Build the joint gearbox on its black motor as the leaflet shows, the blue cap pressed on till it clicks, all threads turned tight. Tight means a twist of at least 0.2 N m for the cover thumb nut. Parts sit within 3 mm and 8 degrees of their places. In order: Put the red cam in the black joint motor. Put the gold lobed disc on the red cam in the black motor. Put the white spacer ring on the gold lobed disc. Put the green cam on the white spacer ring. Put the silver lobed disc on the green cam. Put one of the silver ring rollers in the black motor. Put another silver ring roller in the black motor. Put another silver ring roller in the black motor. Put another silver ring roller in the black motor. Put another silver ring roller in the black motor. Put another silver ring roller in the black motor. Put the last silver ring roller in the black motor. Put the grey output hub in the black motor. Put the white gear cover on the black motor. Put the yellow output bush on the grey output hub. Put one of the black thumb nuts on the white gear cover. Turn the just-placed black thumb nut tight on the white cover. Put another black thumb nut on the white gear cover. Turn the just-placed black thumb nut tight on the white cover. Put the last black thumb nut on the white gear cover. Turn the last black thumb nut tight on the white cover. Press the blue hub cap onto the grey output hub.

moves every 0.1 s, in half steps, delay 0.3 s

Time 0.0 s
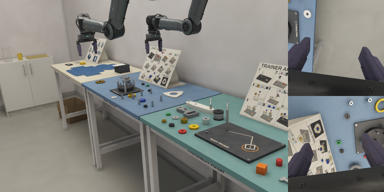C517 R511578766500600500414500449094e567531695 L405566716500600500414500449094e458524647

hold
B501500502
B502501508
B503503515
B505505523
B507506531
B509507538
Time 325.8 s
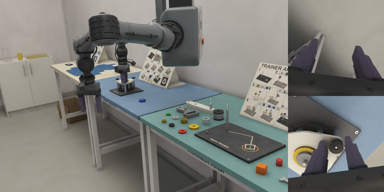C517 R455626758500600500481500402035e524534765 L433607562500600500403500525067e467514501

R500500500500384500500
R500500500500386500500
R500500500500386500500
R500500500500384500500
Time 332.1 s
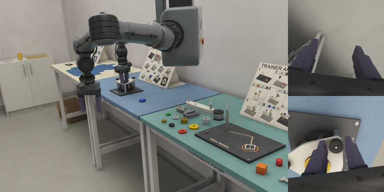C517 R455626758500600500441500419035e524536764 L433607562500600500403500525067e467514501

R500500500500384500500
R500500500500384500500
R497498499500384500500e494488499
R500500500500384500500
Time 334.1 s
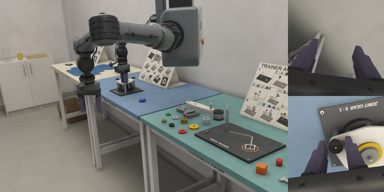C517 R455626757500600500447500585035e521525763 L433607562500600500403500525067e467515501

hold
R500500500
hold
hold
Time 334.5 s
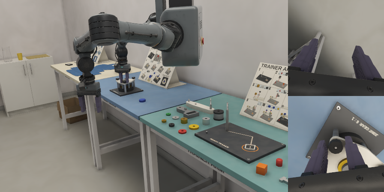C517 R455626757500600500404500527035e520523763 L433607562500600500403500525067e467514501

R500500500500526500500
R500500500500574500500
R500500500500606500500
R500500500500614500500e504508502
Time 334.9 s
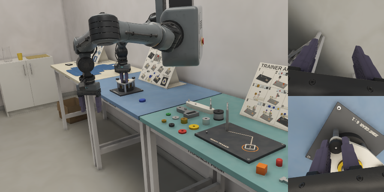C517 R455626757500600500404500527024e520523763 L433607562500600500403500525067e467514501

R500500500500614500500
R500500500500616500500
R500500500500616500500
R500500500500616500500
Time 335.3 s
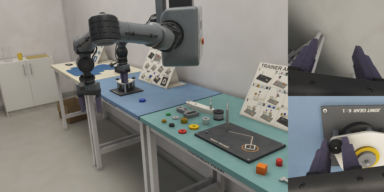C517 R455626757500600500435500576024e521525763 L433607562500600500403500525067e467514501

R500500500498616501500e504506502
R500500500498616501500
R500500500498616501500
R500500500498616501500
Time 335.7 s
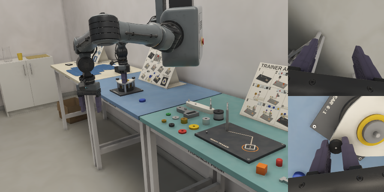C517 R455626757500600501529499596024e522529764 L433607562500600500403500525067e467514501

R500500500498616501500
R500500500498616501500e502506503
R500500500500616500500
R500500500500616500500
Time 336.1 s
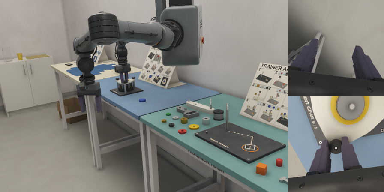C517 R455627757500600500593500538024e522531764 L433607562500600500403500525067e466514501

R500500500500616500500
R500500500501616502500
R500500500501616502500e504506502
R500500500500616500500
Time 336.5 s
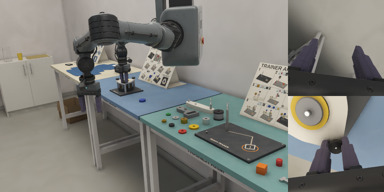C517 R455627757501600500588500452024e523533764 L433607562500600500403500525067e466514501

R500500500501616502500
R500500500500616500500
R500500500500614500500e500504500
R500500500500616500500
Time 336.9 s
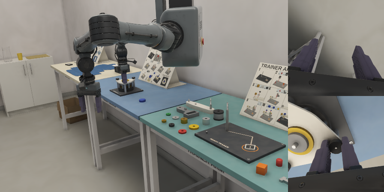C517 R455627757500600500529500404024e523535764 L433607562500600500403500525067e467515501

R500500500500590500500
R500500500500542500500
hold
hold
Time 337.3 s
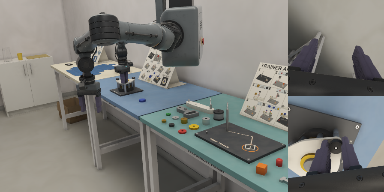C517 R455627757500600500444500417024e524537764 L433607562500600500403500525067e467514501

R500500500500500500511
hold
hold
hold
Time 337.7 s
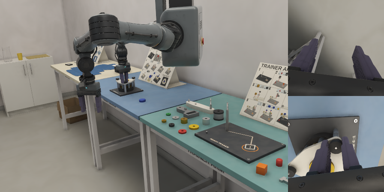C517 R455627757500600500422500438024e524537764 L433607562500600500403500525067e467514501

hold
hold
R500500500500492500500
R500500500500450500500
R500500500500406500500
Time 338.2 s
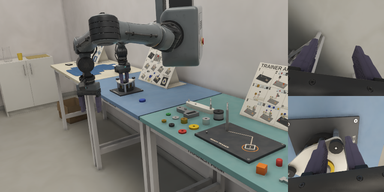C517 R455627757500600500422500438035e524537764 L433607562500600500403500525067e467514501

R500500500500388500500e497486499
R500500500500384500500
R500500500500384500500
R502502499500386500500
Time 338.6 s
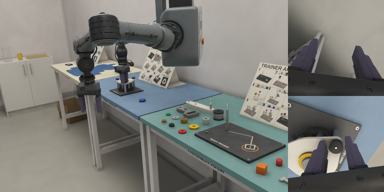C517 R455627757500600500460500408035e524537764 L433607562500600500403500525067e467514501

R500500500500384500500
R498498501500384500500e497488499
R498500501500384500500
R500498500500386500500
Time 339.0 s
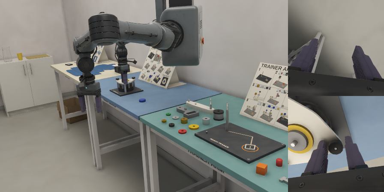C517 R455627757500600500546500411035e523535764 L433607562500600500403500525067e466514501

R502500499500386500500e501486497
R500500500500384500500
R498500501500384500500
R500500500500384500500
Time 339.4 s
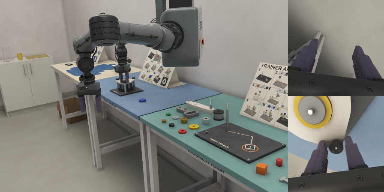C517 R455627757500600500598500479035e523533764 L433607562500600500403500525067e467515501

R502500499500384500500e498484501
R500500500500384500500
R498500501500386500500
R500500500500386500500
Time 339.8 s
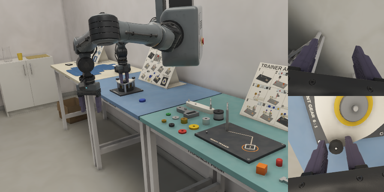C517 R455627757500600500584500554035e522531764 L433607562500600500403500525067e467514501

R500500500498384501500e499486498
R500500500498384501500
R500498500500384500500
R500500500500384500500
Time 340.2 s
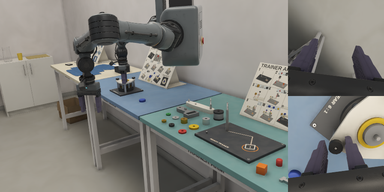C517 R455627757500600500500500600035e521528764 L433607562500600500403500525067e466514501

R500500500500386500500e492484496
R500500500500394500465
R500500500500434500500
R500500500500478500500
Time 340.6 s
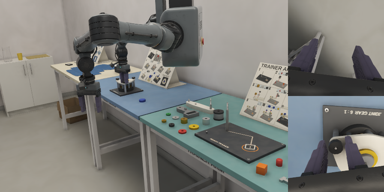C517 R455627757500600500422500563035e521525763 L433607562500600500403500525067e467515501

R500500500500496500500
hold
R500500500
R500500500500508500500
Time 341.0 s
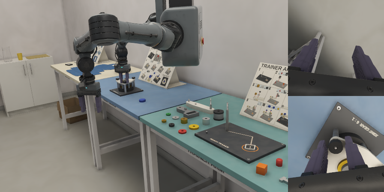C517 R455627757500600500404500527033e520523763 L433607562500600500403500525067e467514501

R500500500500550500500
R500500500500594500500
R500500500500612500500
R500500500500616500500e504508502
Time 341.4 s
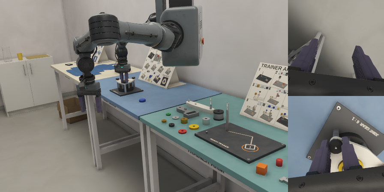C517 R455627757500600500406500534025e520523763 L433607562500600500403500525067e467514501

R500500500500616500500
R500500500500616500500
R500500500500616500500
R498500501500616500500
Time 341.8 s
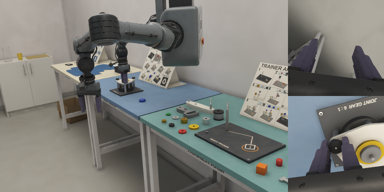C517 R455627757500600500463500593025e521526764 L433607562500600500403500525067e467514501

R498500501500616500500e501506502
R498500501500616500500
R498500501500616500500
R500500500500616500500
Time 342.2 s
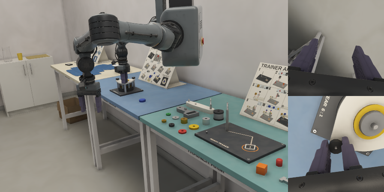C517 R455627757500600500540500592025e522529764 L433607562500600500403500525067e467514501

R500500500500616500500
R500500500500616500500e499504503
R500500500500614500500
R500500500500614500500
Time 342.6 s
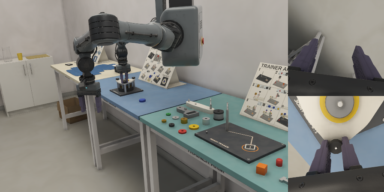C517 R455627757500600500599500516025e523531764 L433607562500600500403500525067e467514501

R500500500500616500500
R501500502500616500500
R501500502500616500500e500502500
R500500500500618500500
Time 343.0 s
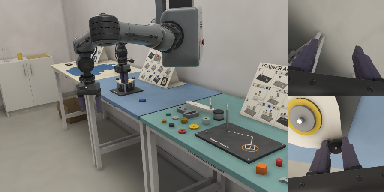C517 R455627757500600500575500434025e523533764 L433607562500600500403500525067e467515501

R500500500500618500500
R500500500500618500500
R500500500500618500500
R498500501500612500500
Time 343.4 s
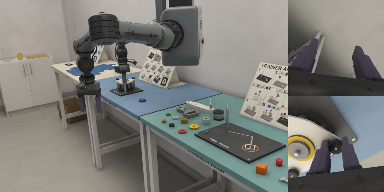C517 R455627757500600500508500400025e523535764 L433607562500600500403500525067e466514501

R500500500500572500500
hold
R500500500
hold
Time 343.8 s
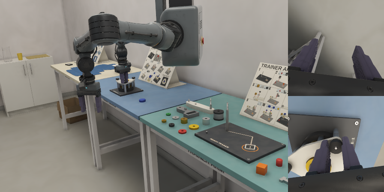C517 R455627757500600500425500434025e524538764 L433607562500600500403500525067e466514501

R500500500500508500500e503492501
R500500500500530500500
R500500500500550500500
R500500500500538500500
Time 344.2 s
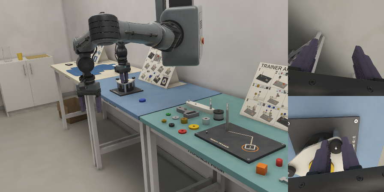C517 R455627757500600500422500437024e524538764 L433607562500600500403500525067e466514501

hold
hold
R500500500500504500510
hold
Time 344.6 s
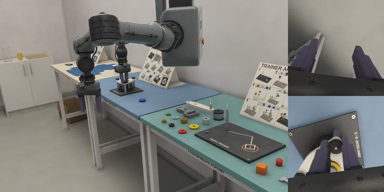C517 R455627757500600500410500457025e524538764 L433607562500600500403500525067e467514501

hold
hold
hold
hold
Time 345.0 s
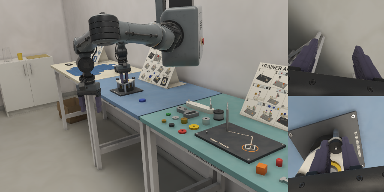C517 R455627757500600500409500458025e524538764 L433607562500600500403500525067e467514501

R500496500
R500474500
R501454497500498500527e502468503
R509454484500488500500e511458505 Le500498500
R520466466500476500500e516462506
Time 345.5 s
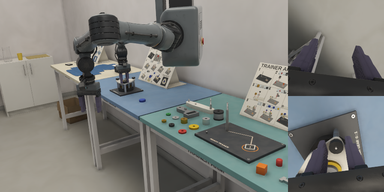C517 R455626757500600500409500459035e524538764 L433607562500600500403500525067e467514501

R538486442500462500500e521466505 Le500502500
R548502423500450500500e519476504
R553516415499444498500e515494504
R551524416499444498500e506506501
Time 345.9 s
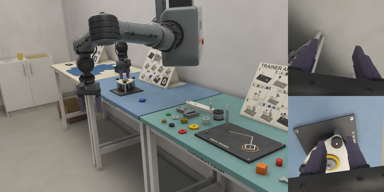C517 R457617754500600500413500450046e526530765 L433607562500600500403500525067e467514501

R551528419500446500500e503512501
R549530420498448501500e496508498
R552536420499450498500e487512499
R550540424499452498500e477514494
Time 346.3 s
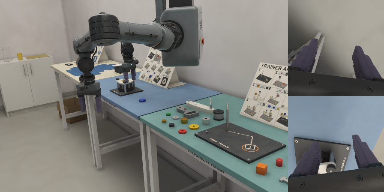C517 R468620736500600500440500420062e529528766 L433607562500600500403500524067e467514501

R544544430500456500500e473518492
R538544439500462500500e470522492
R529544458499474498500e481534494
R517538476498486501500e492528496
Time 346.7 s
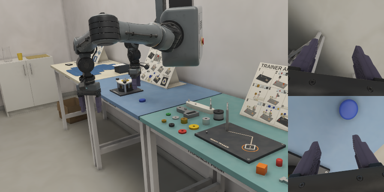C517 R478627720500600500471500404062e526531766 L433607562500600500403500525067e467514501

R508522490500494500500
R501506497500498500500
R498500501
hold
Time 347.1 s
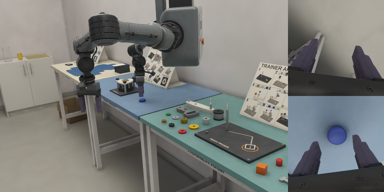C517 R486637708500600500497500400062e522537764 L433607562500600500403500525067e467514501

R501502502500498500500
R500518500500484500500
R500534500500474500500
R502536499500480500500
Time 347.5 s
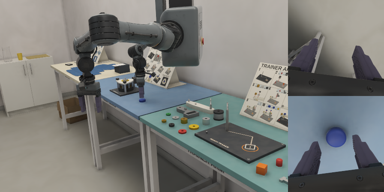C517 R486638708500600500498500400062e521537764 L433607562500600500403500525067e467514501

R500532500
R500520500
hold
hold
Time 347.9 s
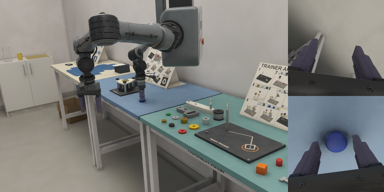C517 R486644708500600500511500401062e520540763 L433607562500600500403500524067e467514501

R500500500500500500460
R500500500500500500460
R500500500500500500460
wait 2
R500500500500500500460
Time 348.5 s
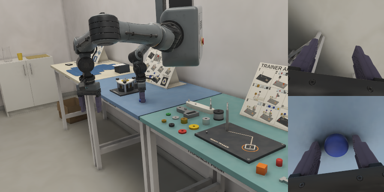C517 R486647708500600500512500401062e520541763 L433607562500600500403500525067e467514501

R500500500500500500490
R500500500500500500490
R500500500500500500490
hold
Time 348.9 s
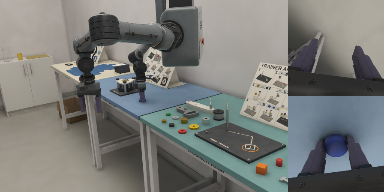C517 R486647708500600500512500401042e520541763 L433607562500600500403500525067e467514501

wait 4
R498474501
R497448507
R486440529
R474442554
R465448573
R459454582
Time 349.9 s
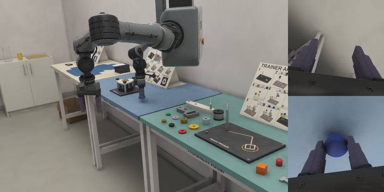C517 R485639709500600500512500401042e521538763 L433607562500600500403500525067e467514501

R459458585e528476509
R458460587e522478504
R459464589e514484503
R459468589e504490499
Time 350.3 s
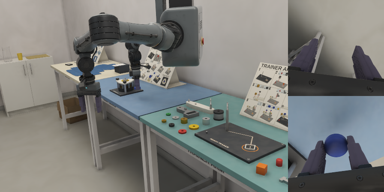C517 R477628726500600500512500401042e530533767 L433607562500600500403500525067e467514501

R459470589e496486498
R459472592
R460476593e485484496
R462482592e473482492
